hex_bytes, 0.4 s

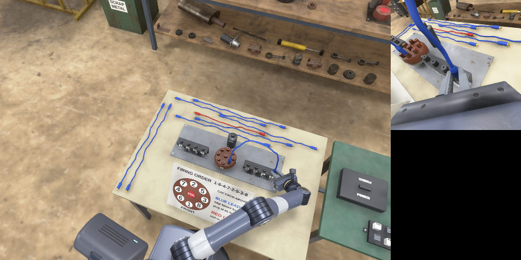R 388 1398 514, -31 59 74, 92 0 39, 15. Base. Camera 1529, -3 87 49, 100 3 0

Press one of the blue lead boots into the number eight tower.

8017FE7848037EE807C06800800800
